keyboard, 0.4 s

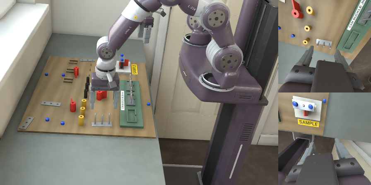R 86 614 1557, 0 100 -1, -38 1 93, 68. L -60 658 980, 0 100 1, 99 0 17, 72. Base. Camera 759, 5 52 85, 99 -11 0

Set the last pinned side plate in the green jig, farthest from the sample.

L> a2 f34
